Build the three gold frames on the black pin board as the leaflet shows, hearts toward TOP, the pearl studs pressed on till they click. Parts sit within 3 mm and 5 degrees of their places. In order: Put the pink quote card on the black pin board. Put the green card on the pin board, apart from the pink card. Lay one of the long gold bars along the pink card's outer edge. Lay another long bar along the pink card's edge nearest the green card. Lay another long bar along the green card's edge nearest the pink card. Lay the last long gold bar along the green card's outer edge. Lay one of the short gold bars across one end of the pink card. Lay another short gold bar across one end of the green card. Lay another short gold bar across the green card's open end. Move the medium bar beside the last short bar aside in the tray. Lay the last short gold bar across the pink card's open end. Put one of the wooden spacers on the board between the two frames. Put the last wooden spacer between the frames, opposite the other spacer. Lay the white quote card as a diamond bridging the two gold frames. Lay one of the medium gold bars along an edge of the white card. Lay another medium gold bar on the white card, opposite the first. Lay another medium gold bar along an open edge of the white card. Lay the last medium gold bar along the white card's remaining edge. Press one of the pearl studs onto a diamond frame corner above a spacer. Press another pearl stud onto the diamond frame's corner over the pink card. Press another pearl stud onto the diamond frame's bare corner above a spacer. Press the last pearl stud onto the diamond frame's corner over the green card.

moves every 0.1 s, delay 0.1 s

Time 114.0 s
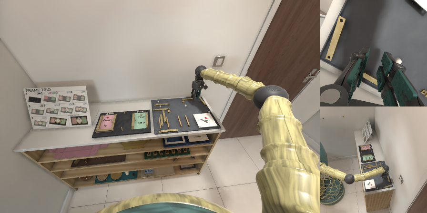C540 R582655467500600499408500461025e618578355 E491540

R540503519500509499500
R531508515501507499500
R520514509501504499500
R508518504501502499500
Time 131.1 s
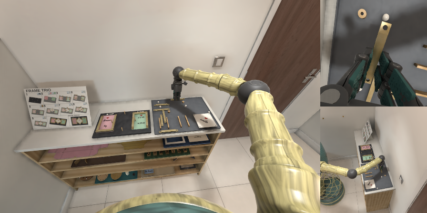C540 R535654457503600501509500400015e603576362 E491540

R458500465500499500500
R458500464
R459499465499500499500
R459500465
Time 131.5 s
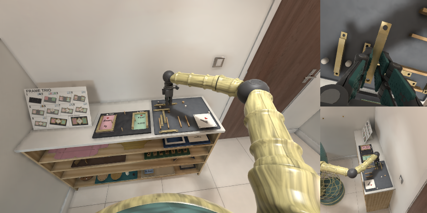C540 R519655444503600501510501401015e602575363 E491540

R459501465e486499505
R459500465500499500500e486502505
R459499465
R459499466
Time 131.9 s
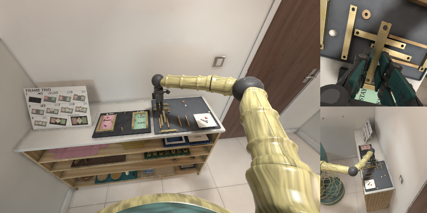C540 R499654427504600501511500401015e596573365 E491540

R459501465499500499500
R460500466
R459500465
R461499466500499500500e474503506
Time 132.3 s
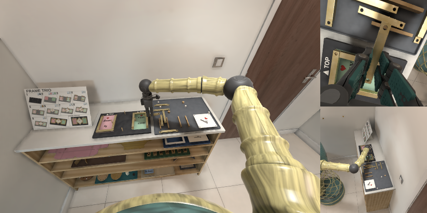C540 R481655412505600501511500401015e587573368 E491540

R464500469
R471504475500500500500
R478508482
R487517489
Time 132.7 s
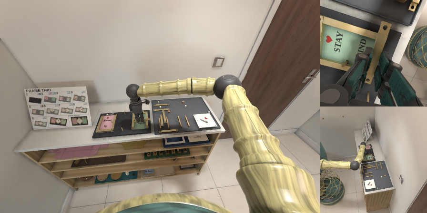C540 R465655398505600501511500401015e576573370 E491540

R493523495
R498522499
R500516500
R500507499
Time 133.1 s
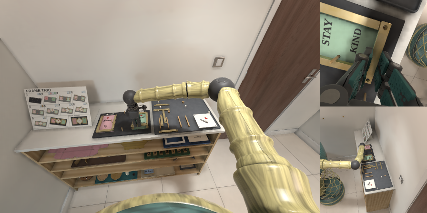C540 R461664395505600500511500401015e572577370 E491540

R500502499
hold
hold
hold
hold
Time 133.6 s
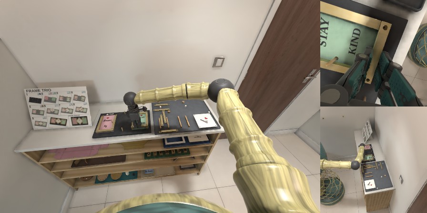C540 R461666395505600501511500401015e572578371 E491540

R501500499
hold
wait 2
R500501500
R500503500
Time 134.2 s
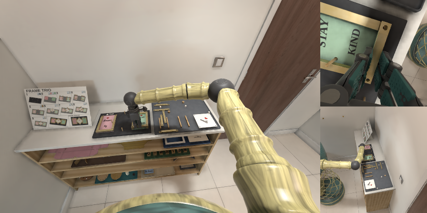C540 R462666395505600501511500401015e572578371 E491540

R500504500
R499504500
R498503500
hold
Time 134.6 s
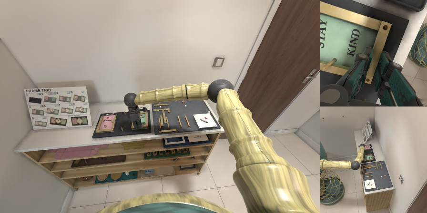C540 R462668395505600501511500401015e572579371 E491540

R499501499500500501500
R500502499500500503500
R501503500499500504500
R501504500499500503500
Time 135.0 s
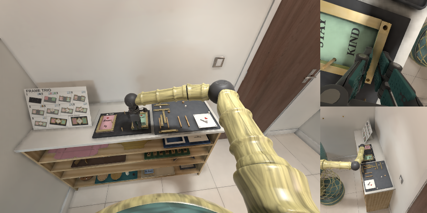C540 R461668395502600501511500401015e572580370 E491540

hold
R499500500
R500499500
hold
R500500500500500500510
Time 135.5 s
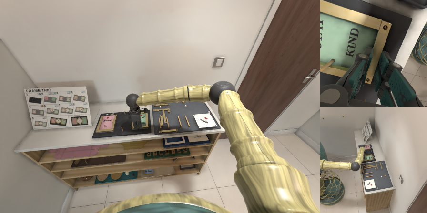C540 R462669395501600500511500401015e574581370 E491540

hold
hold
hold
R500498500
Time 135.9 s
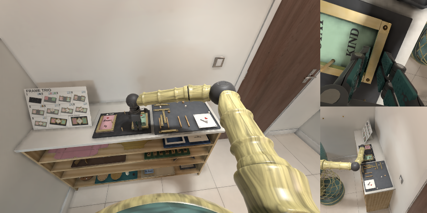C540 R462669395501600500511500401025e574581370 E491540

R500493500
R500485500e504495501
R500474500e504489500
R502467502500502500500e506484499
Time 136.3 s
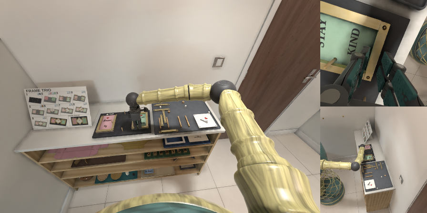C540 R462666395500600500511500401025e575580370 E491540

R505471505500506500500e506486499
R509480509500510500500
R515491514500514500500
R519498517500517500500
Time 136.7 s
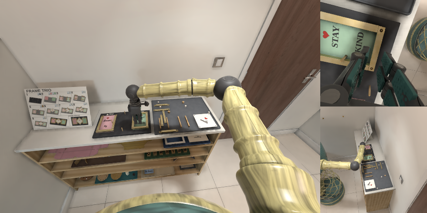C540 R463655397500600500505500400025e578574370 E491540

R519501518500518500500
R519501518500519499500
R519501518500519499500
R519502518500519500500
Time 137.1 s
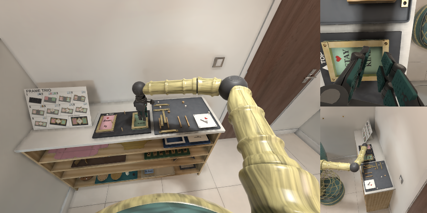C540 R471654405500600500479500402025e583573368 E491540

R520502519500519500500
R521502519500519500500e512505497
R519502518501519500500
R519502518501519500500
